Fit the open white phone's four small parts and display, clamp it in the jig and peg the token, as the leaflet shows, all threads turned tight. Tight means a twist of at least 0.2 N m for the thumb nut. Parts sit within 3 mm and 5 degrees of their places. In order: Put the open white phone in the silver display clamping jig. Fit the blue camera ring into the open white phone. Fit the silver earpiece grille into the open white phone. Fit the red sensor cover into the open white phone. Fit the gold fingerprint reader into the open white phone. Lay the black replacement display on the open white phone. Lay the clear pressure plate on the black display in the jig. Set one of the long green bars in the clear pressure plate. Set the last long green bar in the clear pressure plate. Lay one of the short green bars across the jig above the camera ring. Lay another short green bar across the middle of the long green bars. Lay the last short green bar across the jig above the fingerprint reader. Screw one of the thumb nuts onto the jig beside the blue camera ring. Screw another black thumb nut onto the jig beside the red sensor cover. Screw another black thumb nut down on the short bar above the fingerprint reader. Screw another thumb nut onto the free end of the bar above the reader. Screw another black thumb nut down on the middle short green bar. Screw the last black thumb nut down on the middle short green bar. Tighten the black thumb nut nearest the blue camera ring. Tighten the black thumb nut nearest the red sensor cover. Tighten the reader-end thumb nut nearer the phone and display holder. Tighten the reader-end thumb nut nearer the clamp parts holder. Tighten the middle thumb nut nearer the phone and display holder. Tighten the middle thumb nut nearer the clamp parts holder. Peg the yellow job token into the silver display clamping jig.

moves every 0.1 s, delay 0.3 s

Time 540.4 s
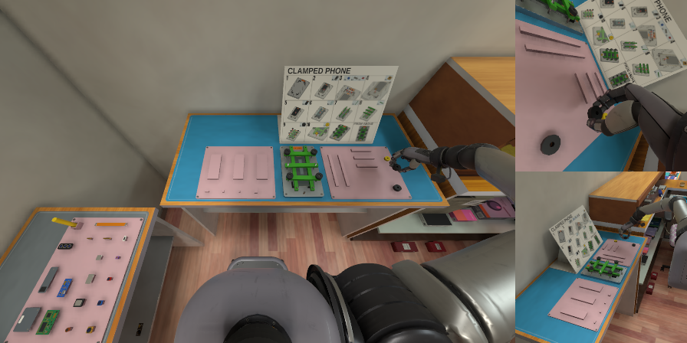C559 R627630334500600500454500589018t512523604i520555605m504554605r492536547e605557257 E500559

R442494503499476501500
R441497503499476501500
R441499503500476501500
R441499503500476501500
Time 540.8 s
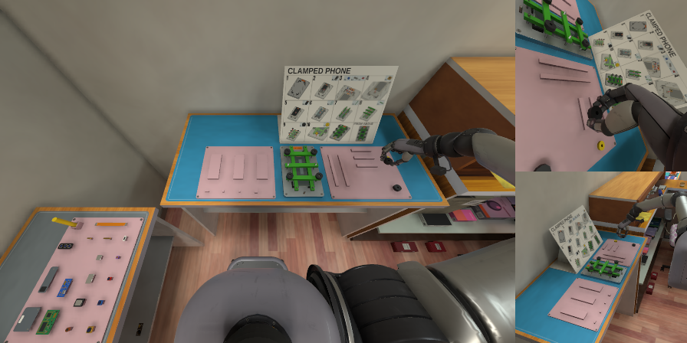C559 R612625335500600500434500575018t512523604i520555605m504554605r492536547e604551257 E500559

R441499503500475501500
R441499503499475501500t502514496m501494498r500501499
R441499503499475500500
R441499503500476500500
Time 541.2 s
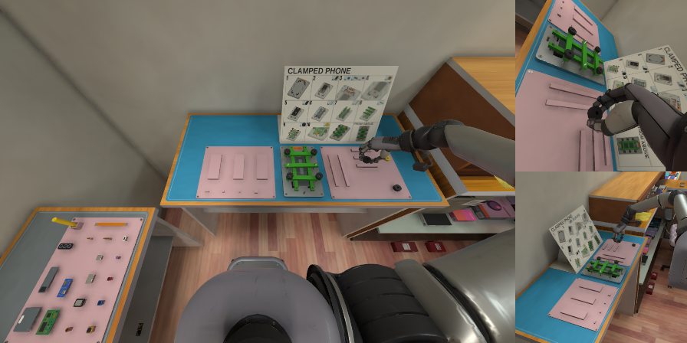C559 R593624336499600499416500555018t512523604i520555605m504554605r492536547e601549261 E500559

R441499503500476501500
R441500503500476501500
R442500503499476501500
R441500503499476501500
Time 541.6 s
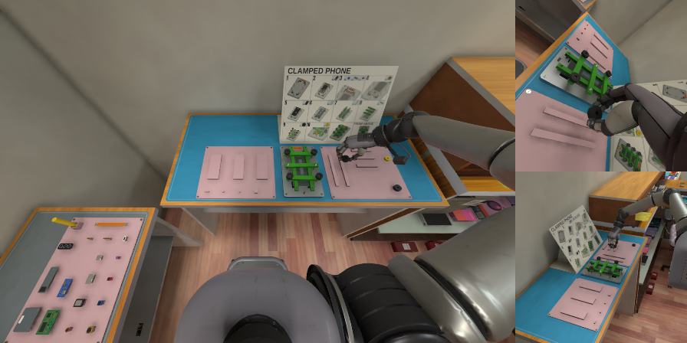C560 R574624337500600498405500530019t512523604i520555605m506554605r492537547e597546268 E500559

R441499503499476501500
R441499503500476501500
R441499503500475501500
R444501503500477501500
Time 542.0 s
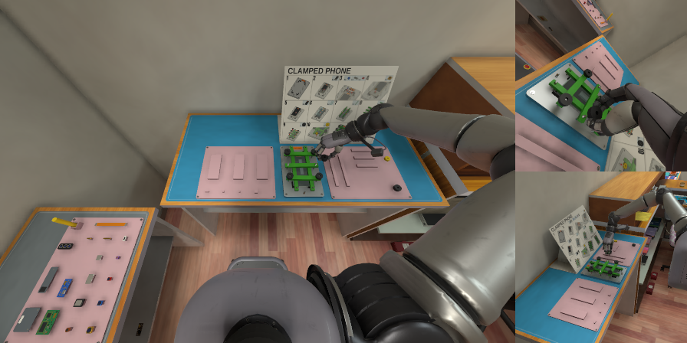C560 R556624339500600497400500503019t512523604i520555605m506554605r492537547e590545278 E500559

R449505503500479501500
R459511502500483501500
R472517501500488500500
R484521500
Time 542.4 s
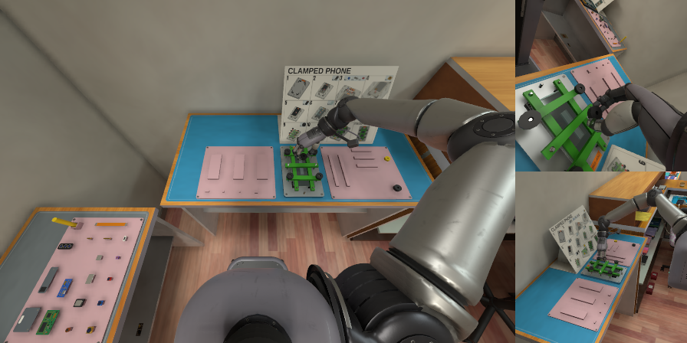C560 R538625340500600497403499477019t512523604i520555605m506554605r492537547e580546288 E500559

R493521499t503514496
R497516499
R499509499
hold
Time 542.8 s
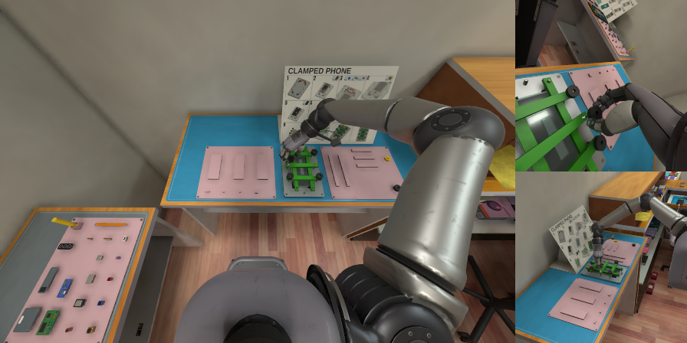C560 R531631340500600496406499466019t512523604i520555605m506554605r492537547e574550293 E500559

hold
hold
R499500500
hold
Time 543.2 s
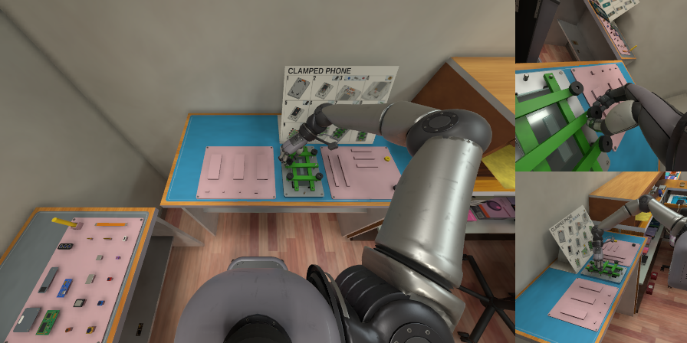C560 R531634340500600497406499467019t513523604i520555605m506554605r492537547e574551294 E500559

R498500500
hold
hold
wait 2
R499500499
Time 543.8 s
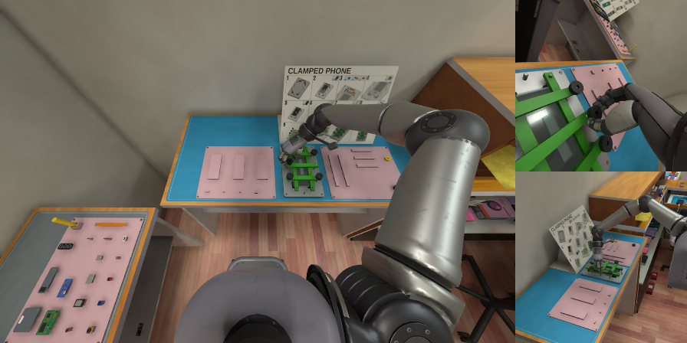C560 R530634341500600497406499467019t513523604i520555605m506554605r492537547e574552294 E500559

R499501500499500499500
R499502500
R499504499
R499505499
R499505499
hold
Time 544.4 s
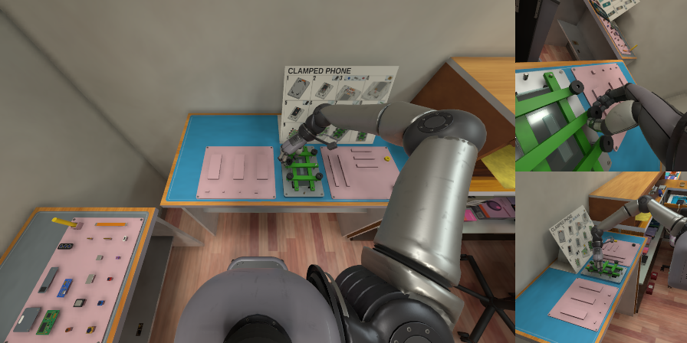C560 R530635341501600496406499466019t513523604i520555605m506554605r492537547e573552295 E500559

hold
hold
R499500499501522499500t502516495i499491497m499493497
R499500499501545498500t502517495
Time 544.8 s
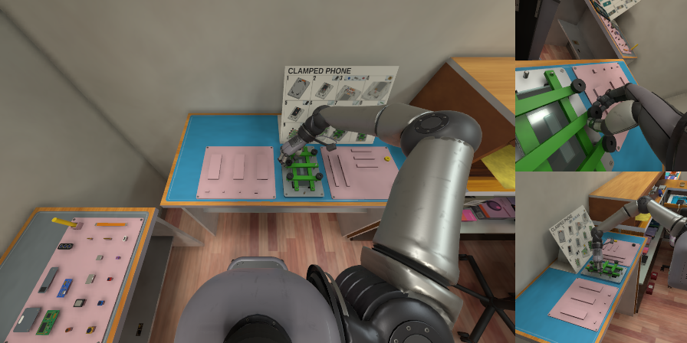C560 R530636341501600496406499467019t513523604i520555605m506554605r492537547e573553295 E500559

R499500499501564497500
R499499499501571497500i498490497m500495498
R498499499501573497500
R497499499501573498500
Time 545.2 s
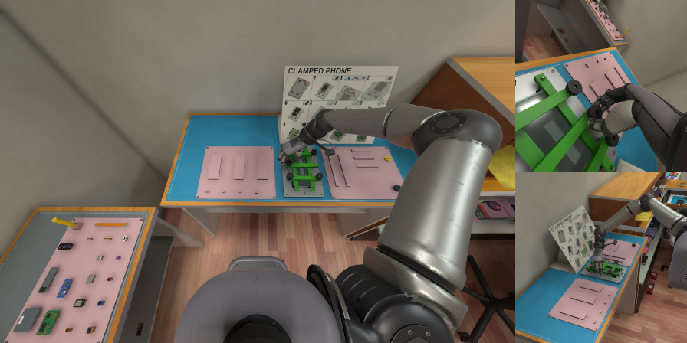C559 R530636341501600496401502513018t512524604i521554605m505553605r492537547e577548291 E500559

R498499499501573498500
R499499500501573497500t506518495i498493498e437461505
R499499500501573496500
R499500499501572495500t508518495
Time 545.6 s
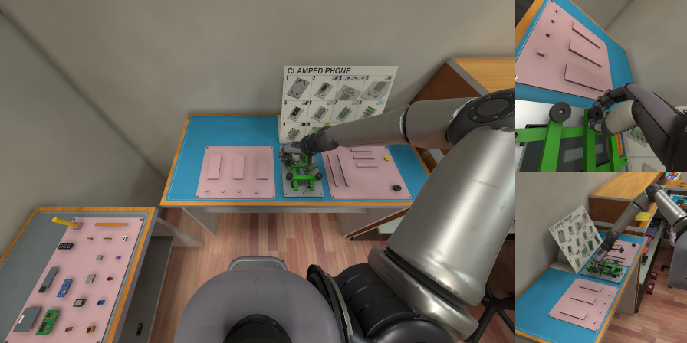C559 R529636341500600495434504575018t509523604i520553605m505552605r492537547e571534287 E500559

R499500499501566495500t508519494e404484503
R499500499501558496500
R499499499501550497500t506514496i499494498m500496499e425501496
R499499499503535499500t501504499i500497499m500499499
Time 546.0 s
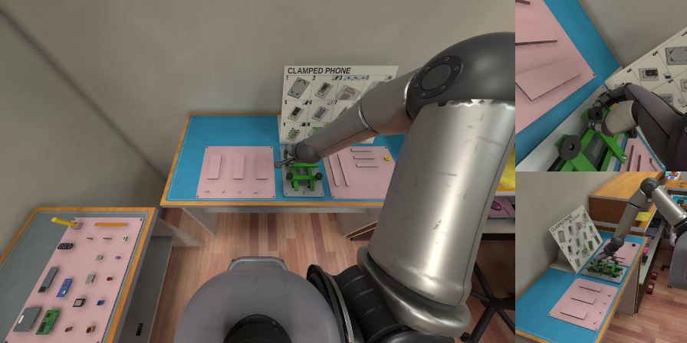C560 R530636341501600495508505600018t510523604i519554605m505553605r492537547e545525289 E500559

R499498499505516501500t498499500i500499500m500501500e488501499
R499498499504488501500t498497500i500501500m500502500e535499504
R499498499502465501500t499497500i499503500m500503500e566500504
R498498499501447501500t500496500i499504500m500504500
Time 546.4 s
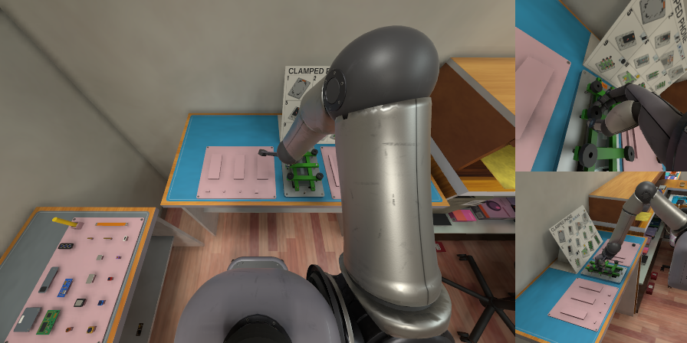C560 R531636340501600498550501587021t510521605i520555605m505554605r492537547e528525288 E500559

R498499499501438501500t501497500i500504500m500505500r500499504
R498499499501433501500t502498500r500497505
R498500499500432500500r500498506
R499500499500431500500m500501500r500499505
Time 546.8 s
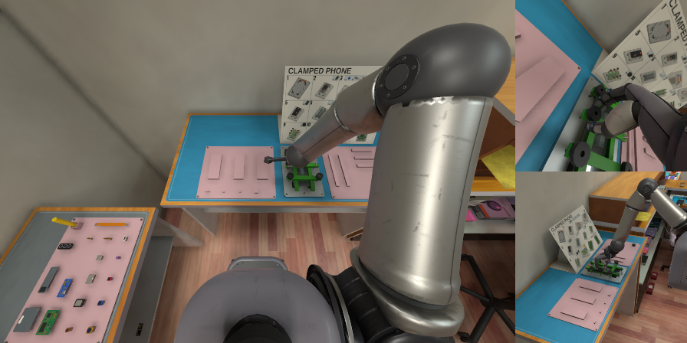C560 R531635341500600500505500600028t510518605i519559605m505558605r492536547e550525289 E500559

R500500499500431500500t501500500
R502500499501431500500r500500502e551546495
R503499499501431499500
R503499500501431500500
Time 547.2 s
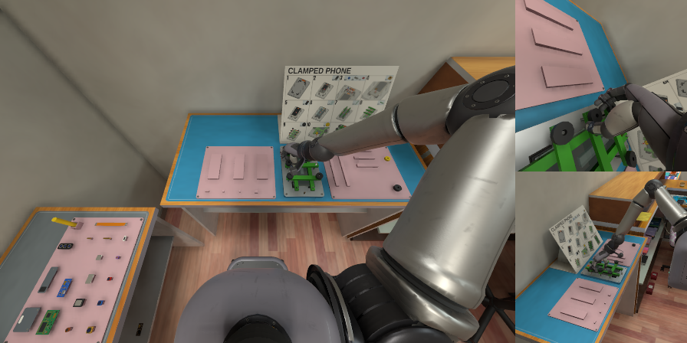C560 R529635340500600499435500576030t512517605i520560605m505560605r492534554e574535286 E500559

R501499500500432500500r500500501
R501499499500432500500
R500499498500431500500
R499499498499431500500
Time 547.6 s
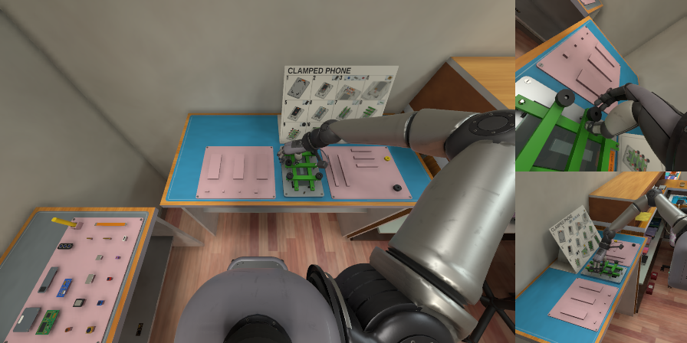C560 R530635341501600501400501499030t512517605i520560605m505560605r492534555e581549288 E500559

R498499498499431500500t500502500i500498500m500499500
R498499498499432500500t500505500i500495500m500496500
R498499498499432500500t500505500i500495500
R498499498499447500500t500505500i500495500m500496500
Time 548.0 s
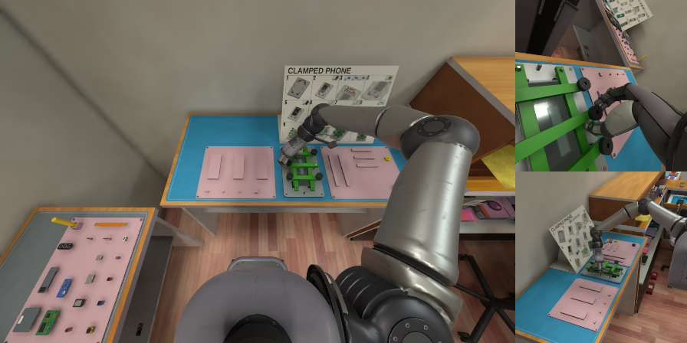C560 R531635340500600501429501429029t512518605i520559605m505560605r492534556e571557297 E500559

R499499499499468500500t500505500i500499500m500496500
R499499499500486500500t500501500i500498500m501500500
R500499499t500507498i500496499m500498499r500500499
Rt500513496i499492498m500495498r500500497
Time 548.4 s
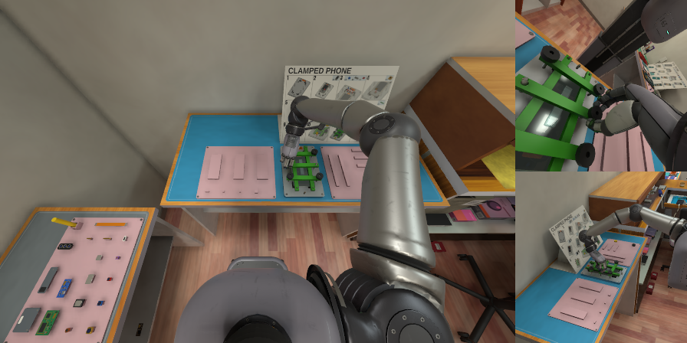C560 R531635340500600500475500403021t513522605i520556606m505556605r492534556e559560303 E500559

Rt501517494i499491497m499492497
R499499499500507500500t501515495
R499499499500528500500t501516495i499491497m500491497r500500498
R499498499500550500500r500500498
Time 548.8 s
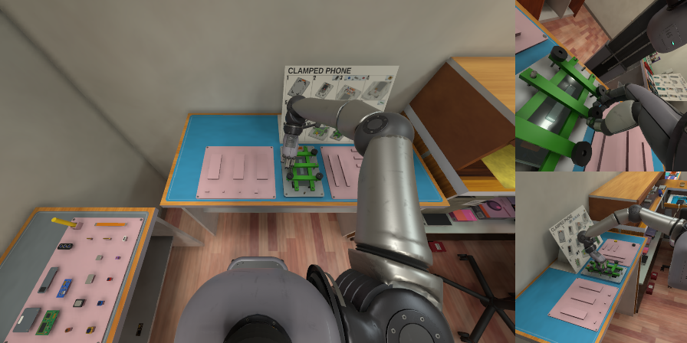C560 R531635340499600500479500402018t513524604i520554605m505556605r492534553e558560303 E500559

R499498499500566500500m500492497r500500498
R499498499500572500500i498492498r500500498
R499498500500574500500
R499498500500575500500t501516495r500500498
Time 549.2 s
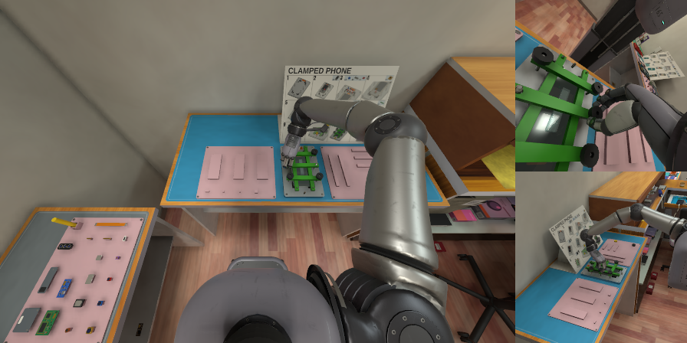C560 R531636340500600500440500420018t513524604i521554605m505555605r492534551e566558300 E500559

R498498500500575501500
R498498500500575501500
R498498500500575501500r500501498
R498498500500575501500
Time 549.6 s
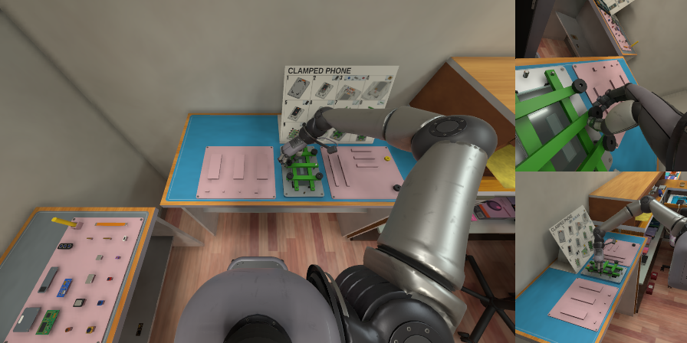C559 R531636340501600500401501490018t513525604i520554605m505555605r492534549e580551290 E500559

R498498500501575500500
R499498501501575500500
R500498501501575499500e422458511
R501498501501574499500
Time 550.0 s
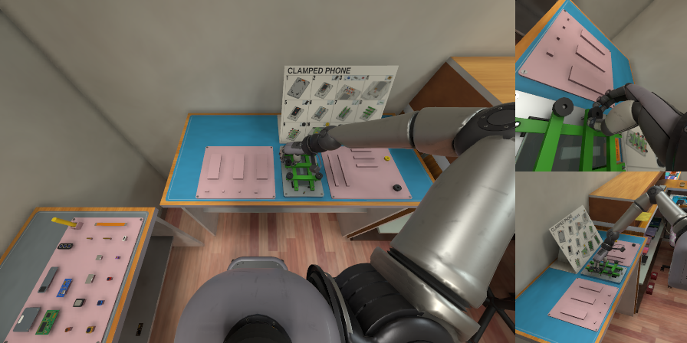C560 R529636340499600499433501574018t511524604i520553605m505555605r492535547e576537285 E500559

R502498500501571498500
R502499500501564498500t503514496i499495498m500494498r500501500
R501498499501530498500t501505499i500498499m500498499
R500498499501491499500t499499500i499500500m500501500r500499500
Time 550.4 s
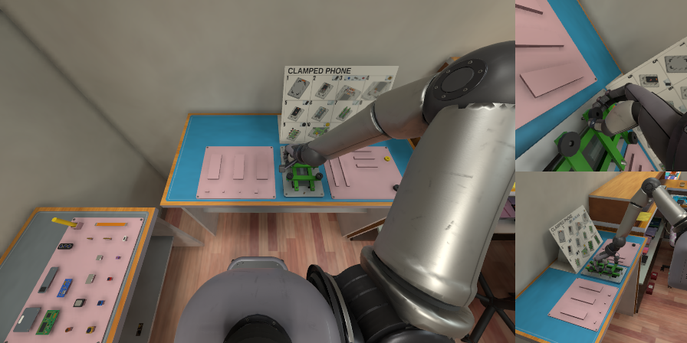C560 R530636340499600499499501600018t511524604i520553605m505555605r492535547e551526289 E500559

R501498499500458500500t499498500i500501500m500502500r500499500
R501499499500441501500t499497500i500503500m500503500
R500500499500435500500t499497500i500504500m500505500
R498500499500433500500t500497500i500506500m500503500r500499503
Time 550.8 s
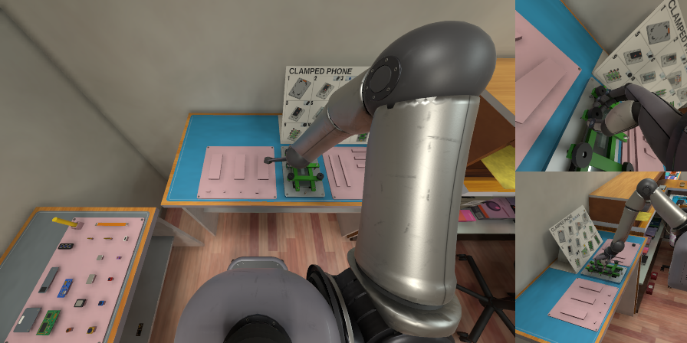C560 R531635341500600500511500599022t512521605i519554605m505556605r492535547e545525289 E500559

R499500499501433500500i500504500m500502500r500499505
R501500499501433500500t501499500e565549491
R503500499501433500500r500500505
R503500499501434500500r500500504
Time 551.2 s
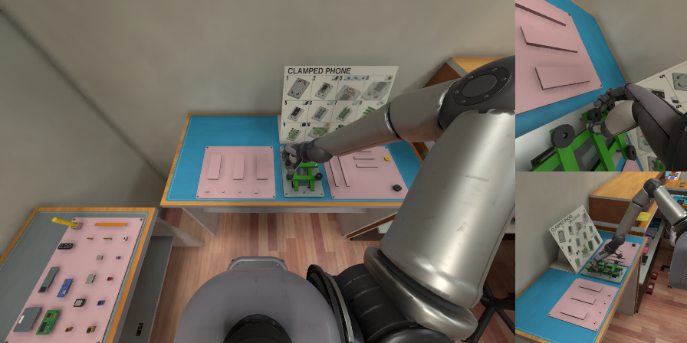C560 R529635340500600499442500581030t512518605i520560605m505560605r492534550e571533286 E500559

R502499500500434500500
R501499499500434500500
R500499499500434500500
R499499498500434500500
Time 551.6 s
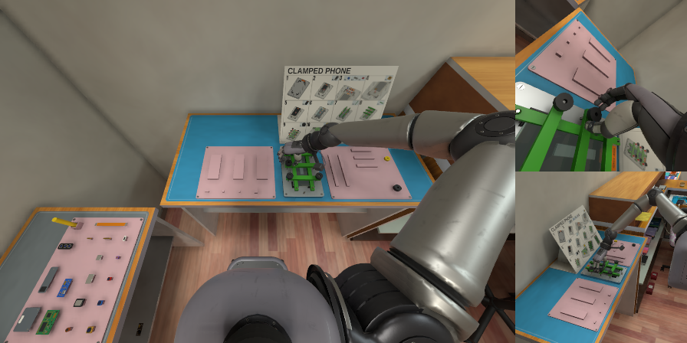C560 R530636341500600500402500520030t512518605i520560605m505561605r492534555e583548287 E500559

R499499498500434500500
R498499498499434500500t500503500i500498500m500498500
R498499498499433500500t500506500i500495500m500495500
R498499499499435500500
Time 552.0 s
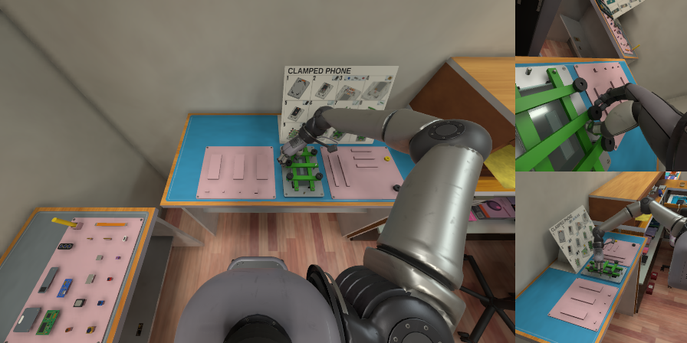C560 R531636341500600501419501441030t512518605i520560605m505560605r492534555e575557295 E500559

R499499499499450500500t500505500i500495500m500495500
Rt500505500i500499500m501500500
R500499499500488499500t501505499i500497499m500498499
Rt501511497i499494498m500495498r500500498
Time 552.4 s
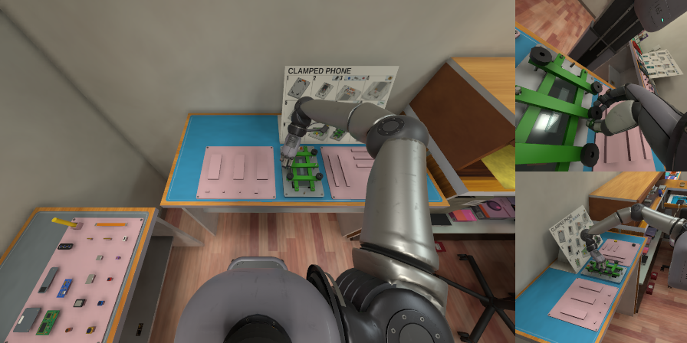C560 R531636340499600500468500405021t512523605i520557606m505556605r492534555e561561302 E500559

Rt501512496i499494498m499494498
R499499499500500500500t500512496i499493499m500493498r500500497
hold
Rr500500498
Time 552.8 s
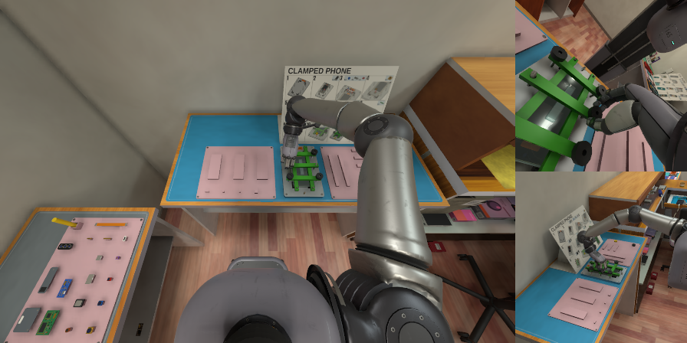C560 R531636340500600500479500402019t513524604i520555605m505556605r492534553e559561303 E500559

R499499499500509500500r500500498
R499499499501530500500
R499499499501552500500r500500498
R499499499500566500500
R499499499500572500500t501512497r500500498
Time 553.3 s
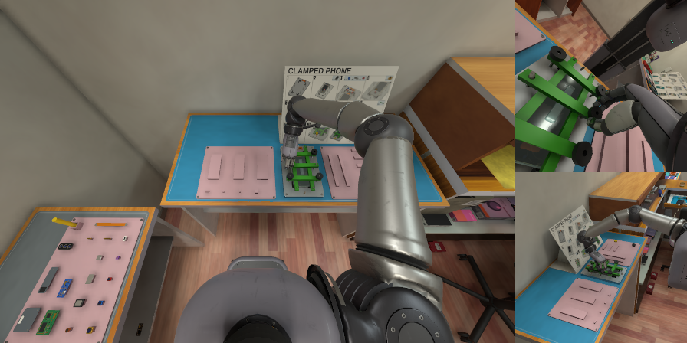C560 R531636340500600500463500407019t512524604i520555606m506556605r492534550e560561302 E500559

R499499499500574501500t502513496i499494498m499493497r500501498
R499498500500575501500t502515496i499493498m499492497
R499498500500575501500t502516495m499491497
R498498500500575501500t502517495i499492498r500501499
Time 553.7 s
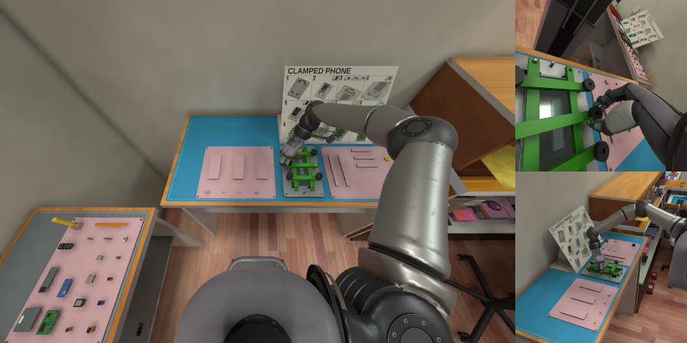C560 R531636340501600501408501461018t512524604i520554605m505555605r492534548e575556295 E500559

R498498500500575501500
R497498500500575501500
R498498500500575501500
R499498500501575500500
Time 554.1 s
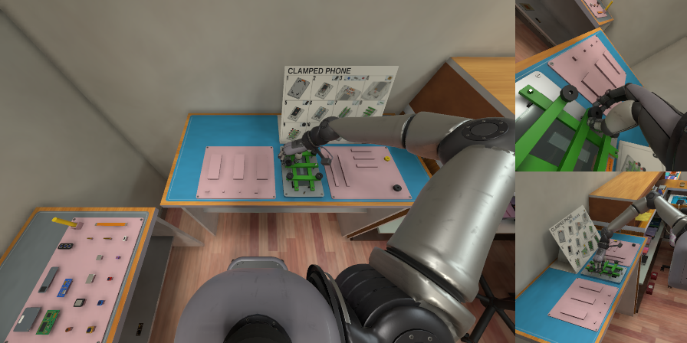C560 R530636340501600500406501533018t512524605i520553605m505555605r492535547e582546286 E500559

R500498500501575499500i499495498
R501499500501574498500t504519494e400467510
R502499500501570498500
R501499500501562498500t503515495i499496498m500493497
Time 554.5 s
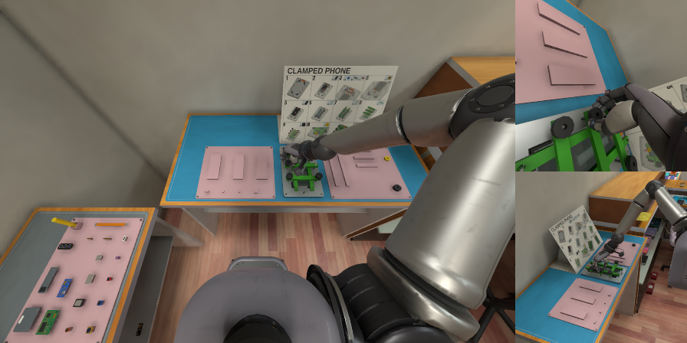C560 R529636340499600499461501592018t511524605i520552605m505555605r492536547e563529287 E500559

R501499500501528499500t500505499i500498500m500497499
R500499500501490499500t498499500i500499500m500501500
R500499500500457500500t498498500i500501500m500502500
R500499499500438500500t499497500i500503500m500503500
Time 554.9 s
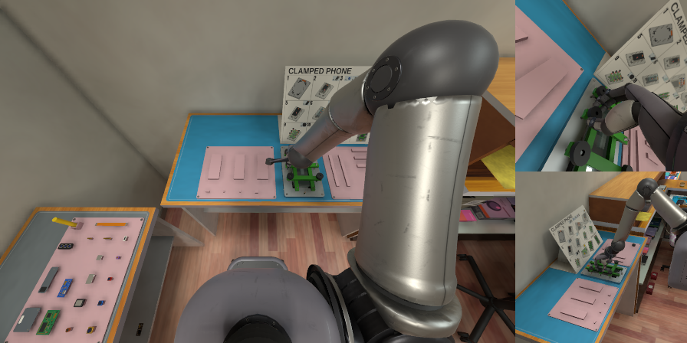C560 R532636340500600500527500596019t512523605i520554605m505555605r492536547e536524288 E500559

R499499499500429500500t498497500i500504500m500505500
R498499499500425500500t500496499i500505500r500499503
R499500499501424500500t501497500r500499504
R502500499501424500500t501499500r500499505e573562490
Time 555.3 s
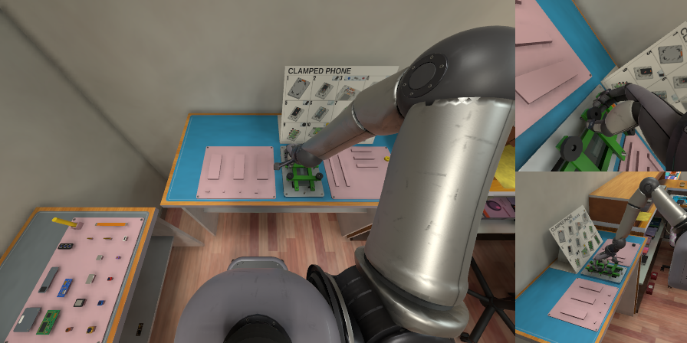C560 R530636340500600499473501596025t511520605i520557605m505558605r492536547e557527288 E500559

R506500500502425499500r500499505
R506499501501425500500m501500500r500499504
R503499500501425500500r500500503
R501499500500425501500
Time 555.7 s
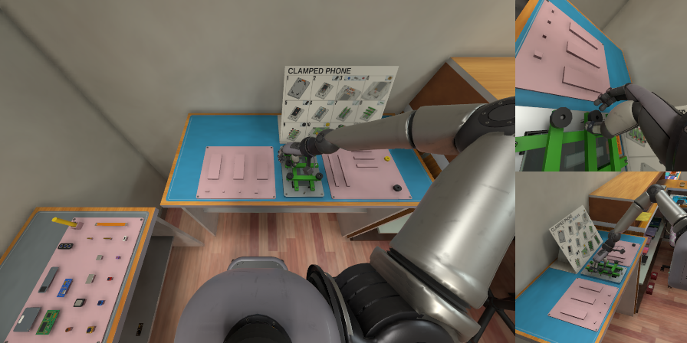C560 R529636340500600499410501544031t512517605i520560605m505561605r492534552e582544285 E500559

R500499499500425501500
R499499498499426501500
R499499498499426500500t500506500i499495500m500495500
R498499498499426500500
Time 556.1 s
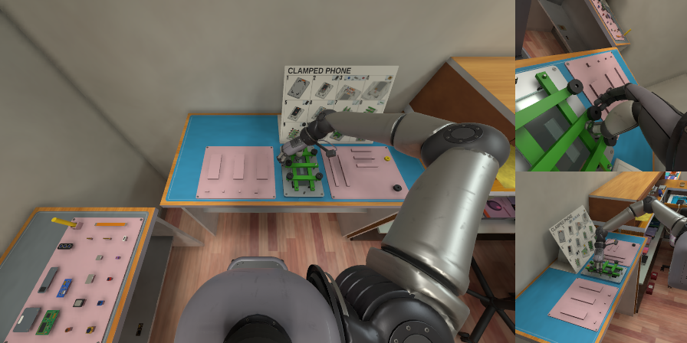C560 R531635341500600501412501453031t512518605i520560605m506561605r492534555e578557293 E500559

R498499498499438500500t500506500i500495500m500495500
R499498498499460500500t500505500i500499500m500499500
R500498499500481500500t500503499i500498499m500499499
Rt500509497i499495498m500496498r500500499
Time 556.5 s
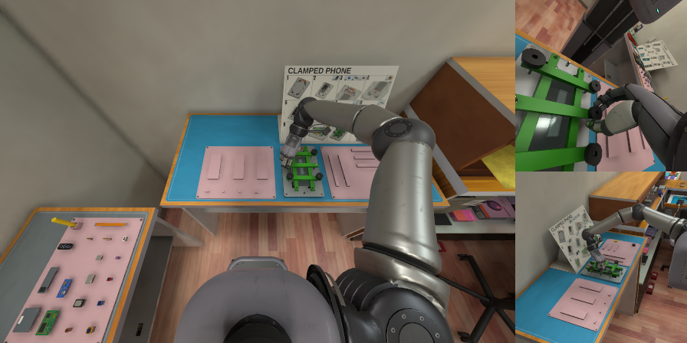C560 R531636340499600500463500407022t512523605i520557606m506556605r492534555e563562302 E500559

Rt501512496i499494498m499493498r500500497
hold
R499499499500504499500t500511497
R499499499500523499500r500500498
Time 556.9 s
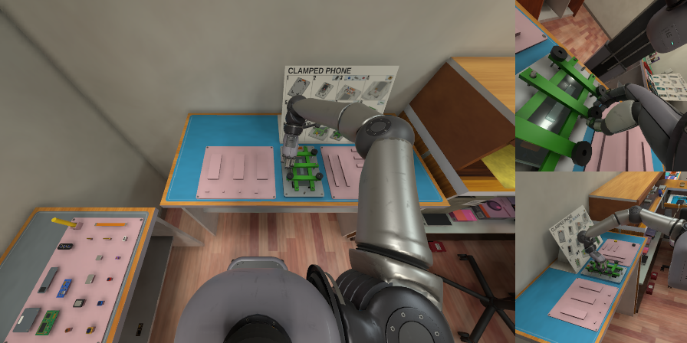C560 R531635340499600500479500402019t513524604i520555605m505556605r492534554e559562303 E500559

R499499499500546500500r500500498
R499499499501564500500r500500498
R499498499500572500500
R499498499500574500500t500512496i499495499r500500498
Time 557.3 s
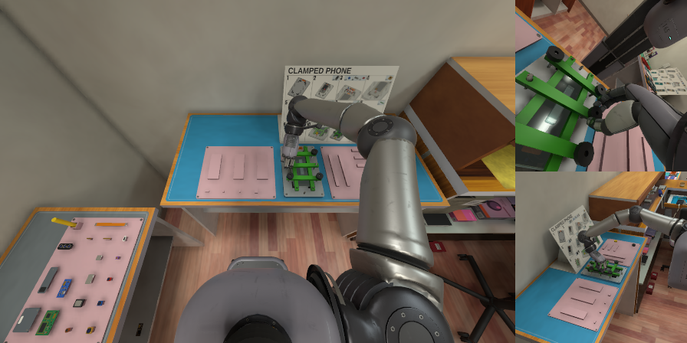C560 R531636340500600500452500412019t513524604i520555605m505556605r492534551e563561302 E500559

R499498499500574501500t501513496i499494499m500493497
R498498500500575501500t501515495i499493498m500492496r500501498
R498498500500575501500t500513496m500493497
R497498500500575501500t500515495m500492497
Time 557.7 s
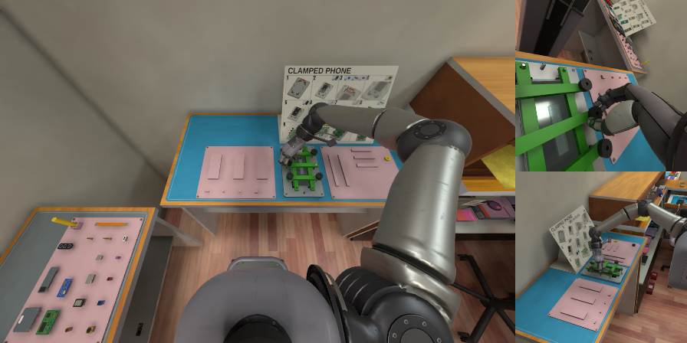C560 R531636340501600500403501475018t513525604i520555605m505556605r492534549e578556293 E500559

R497498500500575501500t501516495r499501499
R497498500501575501500i499494499
R499498501501575500500
R500498501501575499500i500496499
